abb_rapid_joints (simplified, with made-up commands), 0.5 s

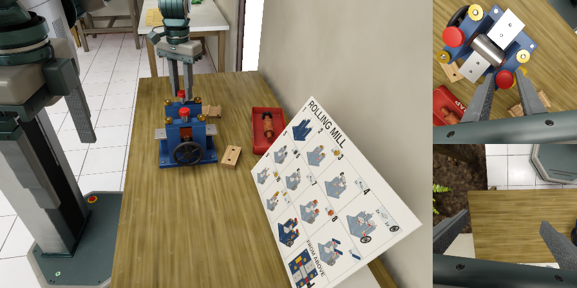R joints 12 110 6 125 -63 93 -146, 368 -477 1139, 0 0 -100, 0 100 0, 128. L joints 110 17 -105 117 103 -74 155, 473 6 997, 0 0 -100, -86 50 0, 38. Torso joints 696. Base. Camera 593 -789 1424, -1 79 -62, 100 2 0
T_ROB_R: MoveAbsJ [11.6,110.2,6.2,124.6,-63.3,93.1,-145.7], v10, fine, tool0;
T_ROB_R: g_MoveTo 128.0;
T_ROB_L: MoveAbsJ [109.7,17.1,-105.2,116.8,102.9,-73.6,155.2], v10, fine, tool0;
T_ROB_L: g_MoveTo 37.5;
Set_torso [696.4];
Set_base [0.0,0.0,0.0];

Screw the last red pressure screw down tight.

T_ROB_R: MoveAbsJ [11.8,110.1,6.1,124.6,-63.3,93.1,-145.8], v10, fine, tool0;
T_ROB_L: MoveAbsJ [109.6,16.9,-105.0,116.6,103.1,-73.8,154.4], v10, fine, tool0;
T_ROB_L: g_MoveTo 24.5;
